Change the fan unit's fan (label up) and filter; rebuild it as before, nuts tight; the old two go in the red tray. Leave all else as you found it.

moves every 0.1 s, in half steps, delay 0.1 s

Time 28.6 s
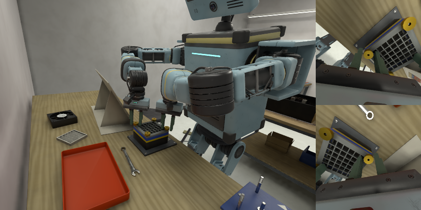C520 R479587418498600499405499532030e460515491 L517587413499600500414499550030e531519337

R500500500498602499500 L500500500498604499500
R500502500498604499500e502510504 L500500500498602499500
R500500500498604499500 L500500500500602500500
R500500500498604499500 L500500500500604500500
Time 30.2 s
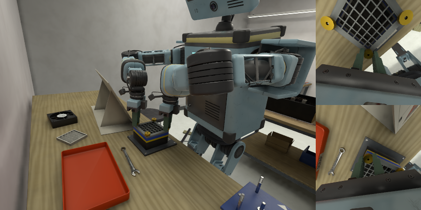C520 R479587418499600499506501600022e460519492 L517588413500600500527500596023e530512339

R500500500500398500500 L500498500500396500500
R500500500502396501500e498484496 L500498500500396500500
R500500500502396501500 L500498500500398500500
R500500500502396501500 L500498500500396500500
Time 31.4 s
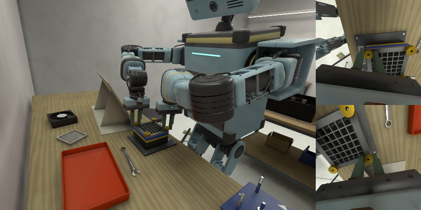C520 R479586418499600499423498436022e460512490 L517587413500600501412500453022e533526337

R501500498500396500500 L500500500500396500500
R501500498502396501500e501488496 L500500500500396500500
R501500498502396501500 L500500500500396500500
R501500498500398500500 L500500500500398500500
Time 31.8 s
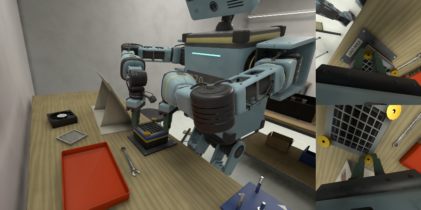C520 R479586418499600499481499402022e460510490 L517587413500600501461500408022e534530337

R503500500500398500500e500490497 L500500500500398500500
R502500501500396500500 L500500500500396500500
R502500501500396500500 L500500500500396500500
R502500501502396501500 L500500500500396500500e506524505
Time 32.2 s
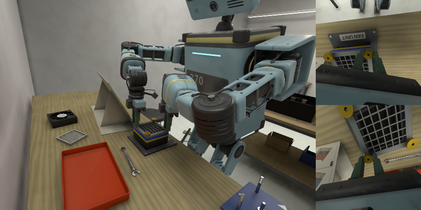C520 R479586418499600499563500422022e460508489 L517587413500600501546501411022e537538338

R502500501502396501500e499488494 L500500500500396500500
R502500501500398500500 L500500500500398500500
R502500501502396501500 L500500500500398500500
R502500501502404501500e501492498 L500500500500404500500
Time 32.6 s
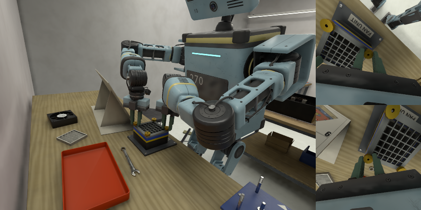C520 R479586417499600499598501479022e460507488 L517587413500600501591501459022e538542339

R500500500500440500500 L500500500500440500500
R499500502500478500500 L500500500500478500500
hold
hold
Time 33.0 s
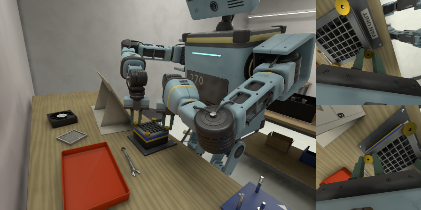C520 R479586417499600499599501516022e460506488 L517587413500600500600501495022e540546340

R500500500500544500510 L500500500500544500510
R500500500500586500508 L500500500500586500508
R500500500500602500500e499504502 L500500500500602500500
R499500502500604500500 L500500500500602500500
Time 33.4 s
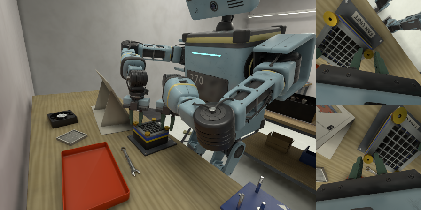C520 R479586418499600499594501466030e460507488 L517587413500600500585501447030e538542339

R500500500500604500500 L500498500500604500500
R500500500498602499500e500504503 L500498500500604500500
R500500500498602499500 L500500500500602500500
R500500500500604500500 L500500500500602500500
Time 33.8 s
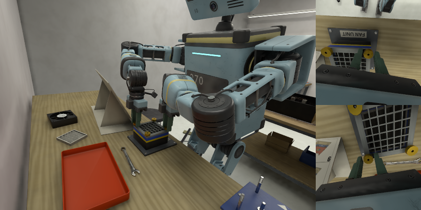C520 R479586418499600498551499414030e460508489 L517587413499600500532501405030e536537338

R500500500500604500500 L500500500500602500500
R500500500500604500500e499504502 L500500500500604500500e490466497
R500500500500602500500 L500500500500604500500
R501500498500602500500 L500498500500602500500
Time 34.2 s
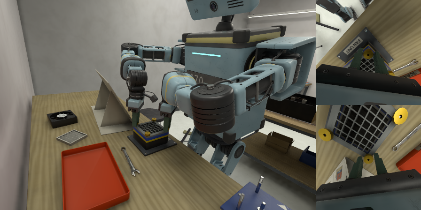C520 R479586418499600499467498406030e460510489 L517587413499600500448500415030e534529337

R500500500498604499500 L500500500500602500500
R500500500498604499500e500506503 L500500500500604500500
R500500500500602500500 L499500502500604500500
R500500500500602500500 L500500500500604500500
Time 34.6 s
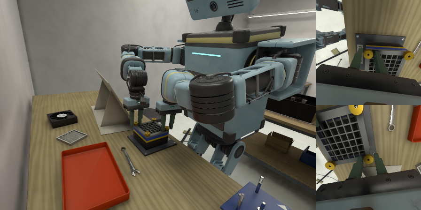C520 R479586418499600498415498447030e460512490 L517587413499600500406499466030e533525337

R500500500498604499500 L500500500500602500500
R500500500498604499500e500506503 L500498500500602500500
R500500500500604500500 L500500500498604499500
R500500500500602500500 L500500500500604500500
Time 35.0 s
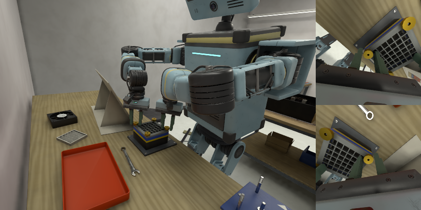C520 R479586418498600499405499531030e460514491 L517587413499600500413499550030e531519338

R500500500498604499500 L500500500500604500500
R500500500498604499500e500508503 L500500500500602500500e494474505
R500500500498602499500 L500500500500602500500
R500500500500602500500 L498500499500602500500
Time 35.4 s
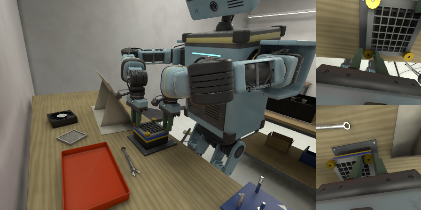C520 R479586418498600498454501589030e460517491 L517587413499600501474499596030e530514338

R502500501501604498500e500510503 L500500500500604500500
R500498500498604499500 L500500500500604500500
R500500500498602499500 L500500500500602500500
R500502500498602499500e502512501 L500500500499602502500
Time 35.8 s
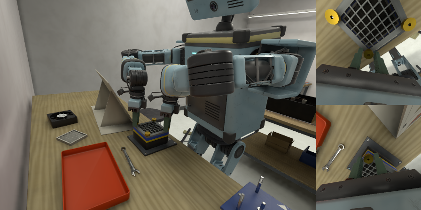C520 R479586418498600499521502598030e460519492 L517587413500600501540499592030e530512339

R500500500500604500500 L500498500499604502500
R500500500500590500488 L500500500498590499488
R501500498500516500500 L500500500500518500500
R500500500500438500500e498488499 L500500500500440500500
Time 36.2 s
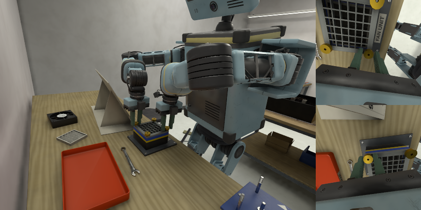C520 R479586418499600499576502565023e461522492 L517587413500600500588500548025e529509340

R500500500500404500500 L498500499500402500500
R500500500500398500500 L500500500500396500500e501510498
R500500500502398501494 L500500500500396500493
R500500500502396501500e498484496 L500500500500396500504
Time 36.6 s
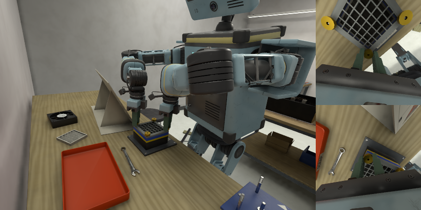C520 R479586418499600499507501600022e460519492 L517587413500600500527500596022e530511339

R500500500502396501500 L500500500500398500500
R500500500502396501500 L500500500500398500500
R500500500500396500500e498486496 L500500500500396500500
R500500500500396500500 L500500500502396501500
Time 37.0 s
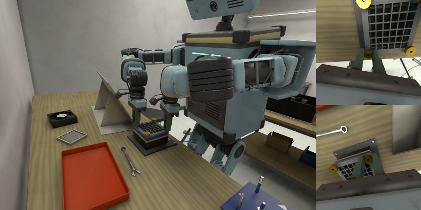C520 R479586418499600499434500575022e460516491 L517587413500600500451500587022e530516338

R500500500502398501500 L500500500502398501500
R500500500500398503500e501488496 L500500500500398500500
R500500500500396503500 L500500500500396500500
R501500498502396501500 L500500500502396501500
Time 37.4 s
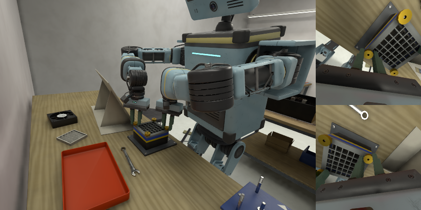C520 R479586418499600498402499518022e460514491 L517587413500600500407500538022e531519338

R501500498502398501500e499488494 L500500500502398501500
R501500498500396500500 L500500500500396500500
R501500498500396500500 L500500500500396500500
R501500498500396500500e499490494 L500500500500396500500
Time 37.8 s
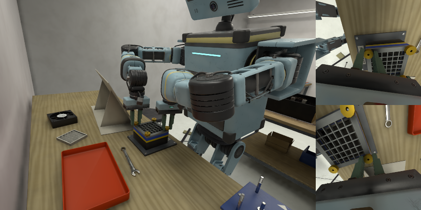C520 R479586418499600499418498443022e460512490 L517587413500600500408500461022e533524337

R501500498502398501500 L500500500500398500500
R501500498500398503500 L500500500500398500500
R501500498500396500500e501490498 L500500500500398500500e507518500
R501500498500396500500 L500500500500396500500
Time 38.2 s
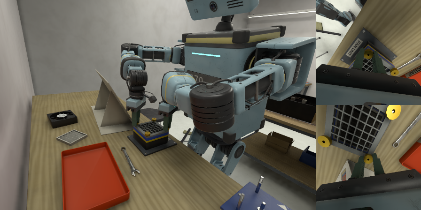C520 R479586418498600499480499402022e459510489 L517587413500600500461500408022e534530337

R500500500500396500500 L500500500500396500500
R500500500500398500500e500490497 L500500500500398500500
R500500500502398501500 L500500500500398500500
R500500500502396501500 L500500500500396500500
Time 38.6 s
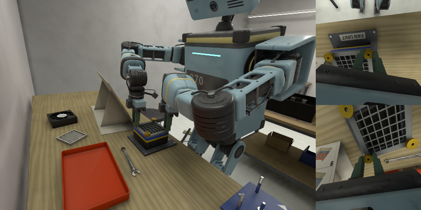C520 R479586418499600499555500416022e460508489 L517587413500600500536501407022e536535337

R502500501500396500500 L500500500500396500500
R502500501500398500500e500490497 L500500500500398500500
R500500500502398501500 L500500500500398500500
R500500500502402501500 L500500500500404500500
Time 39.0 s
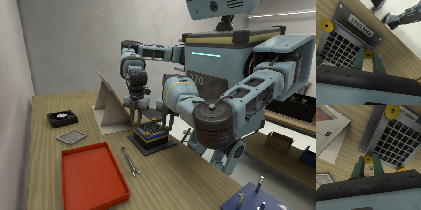C520 R479586418499600499599501488022e460506488 L517587413500600501595500468022e539543339

R500500500499438502500 L500500500500440500500
L500500500500478500500
hold
hold
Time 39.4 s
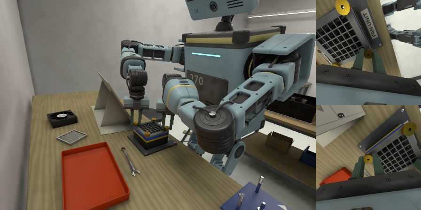C520 R479586418499600498599501515022e460506488 L517587413500600501600500495022e540546340

R500500500500542500510e501496498 L500500500500544500510
R500500500500586500508 L500500500500586500508
R500500500500602500500 L500500500500600500500
R499502502500604500500 L500500500500602500500
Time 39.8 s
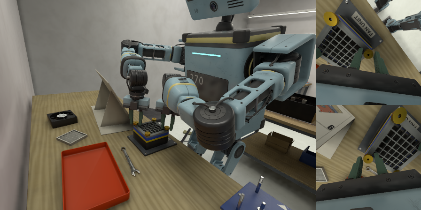C520 R479586418499600499597501475030e460506488 L517587413500600501589500455030e539543339

R499500502500602500500e499504502 L500498500500602500500e488464493
R500500500500602500500 L500500500500604500500
R501500498498602499500 L500500500500604500500
R500500500498604499500e500506503 L500500500500602500500
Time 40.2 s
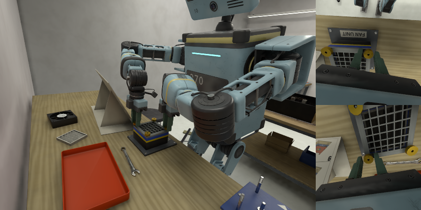C520 R479586418499600499552500414030e460508489 L517587413500600500533500405030e536536338

R500500500500604500500 L500500500500602500500
R500498500500602500500 L500500500500602500500
R500500500500602500500 L500500500500604500500
R500500500500604500500e499504502 L500498500500604500500
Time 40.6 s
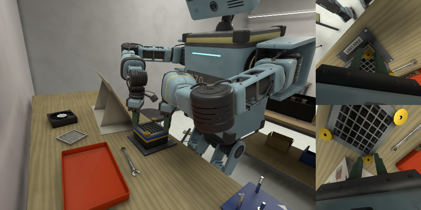C520 R479586418499600499477498403030e460510490 L517587413500600500458500409030e534530337

R500500500498604499500 L500500500500602500500
R500500500498602499500 L500500500500602500500e493470500
R500500500500602500500 L500500500500602500500
R500500500500604500500 L500498500500604500500
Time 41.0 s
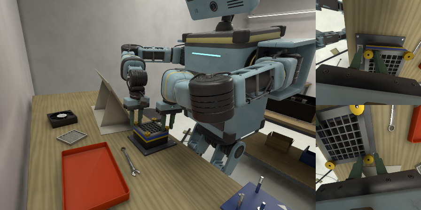C520 R479586418499600498416498446030e460512490 L517587413499600500406499465030e533525337

R500502500498604499500e499508502 L500500500501604498500
R500500500498602499500 L500500500500602500500
R500498500500602500500 L500500500500602500500
R500498500501602498500 L499498502500602500500
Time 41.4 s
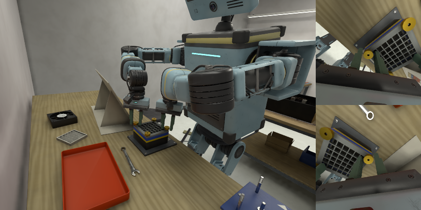C520 R479586418498600498402499521030e459514491 L517587413499600501409499541030e531520337

R500500500498602499500e503508502 L500500500500602500500e495474506
R500502500498588499488 L500500500500588500488
R500500500500518500500 L500500500500518500500
R502502501500440500500 L500502500500440500500
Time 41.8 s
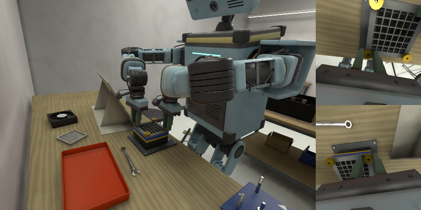C520 R479586418499600499435500576023e460516491 L517587413499600501452499588023e531515338

R500500500500404500500e498486496 L500502500500402500500
R500500500502396501500 L500502500500394500494
R500502500502396501494 L500502500500394500500
R500502500500398500500 L500502500500396500500
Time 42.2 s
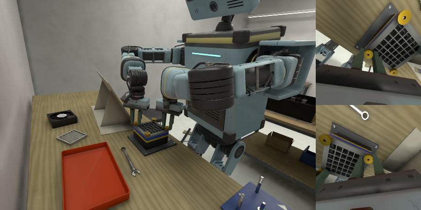C520 R479586418499600499400499507022e460514491 L517587413500600500404499528022e531520337

R500500500502398501500e501486496 L499502502500394500500
R500500500502396501500 L499502502500394500500
R500502500500396500500 L499502502502394501500
R500502500500396500500e500490497 L499502502502394501500
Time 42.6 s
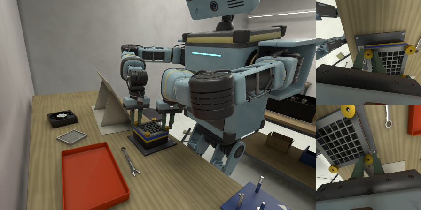C520 R479586418499600499424498435022e460512490 L517587413500600500412500453022e533524337

R500502500502398501500 L499502502502394501500
R500502500500398500500 L499502502502394501500
R500502500500396500500e500490497 L499502502500394500500
R500502500499396502500 L499502502500394500500
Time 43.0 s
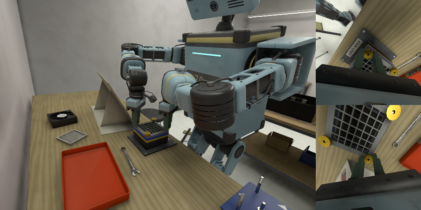C520 R479586418499600499491499400022e460509489 L517587413500600500470500405022e534530337

R500502500499398502500 L499502502502394501500
R500500500502398501500 L497502500502394501500e507524500
R500500500502396501500e499488494 L498502499500396500500
R500500500500396500500 L498500499500396500500
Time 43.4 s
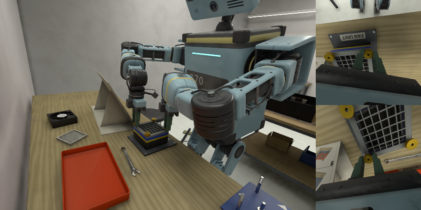C520 R479586418499600499555500417022e460508489 L517587413500600500536500407022e535534337

R500500500500398500500 L500500500500394500500
R500498500500398503500e501490496 L500500500500394500500
R500498500500398503500 L500498500500396500500
R500498500500404500500 L500498500500404500500
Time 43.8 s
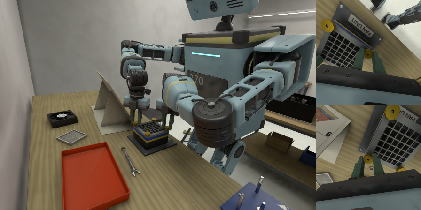C520 R479586418498600499598502479022e460507488 L517587413500600500591500460022e537540339

R500500500501440498500 L500500500500440500500
R500500500500478500500
hold
hold
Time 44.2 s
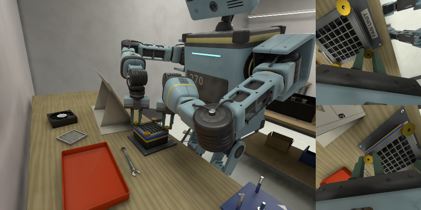C520 R479586418498600499599502516022e460506488 L517586413500600500600500495022e539545340

R500496500 L500496500500500500500
R500492500500504500500 L500492500500502500500
R502484504500512500500 L502484497500512500500
R505478511500526500500e500482510 L506478495500526500500
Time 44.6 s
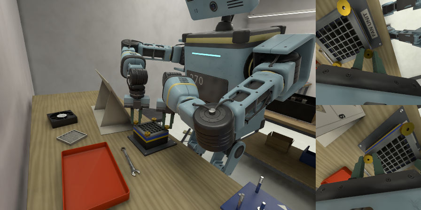C520 R479584418498600498599502514022e460506489 L517585413500600501600500493022e539544340

R509478524501550498500e500482520 L513480485500550500500
R516482536501574498500e500488530 L519484477500572500500e502454467
R522490548501590498500e500496540 L526494472500590500500e505440459
R523496557503600500500e501500546 L529502467498600499500e512454459
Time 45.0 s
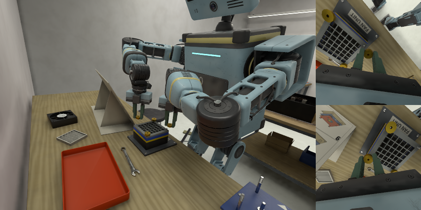C520 R483580425499600499593501462022e460502496 L521581408499600500583501444022e539534333

R525504560503606500500e502506548 L527516470500606497500e519476467
R526506556500606500500e503510550 L519526477501606498500e517486473
R522516551500608500500e504518545 L513536482500606500500e513490482
R520530544501610498500e504528538 L511546485500610500500e508496489
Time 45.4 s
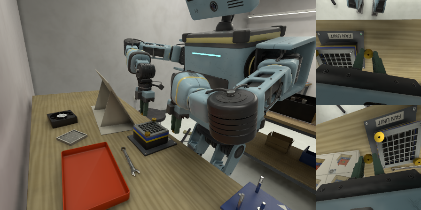C520 R488582438499600499537500407022e460505506 L526587403500600500518500402022e542530327

R516544536500610500500e505538531 L508552489500612500500e506498492
R513554529500610500500e505546524 L507554490500610500500
R511560525500610500500 L507550490500604500500e508508496
R511562523499606502500 L506548492500594500500
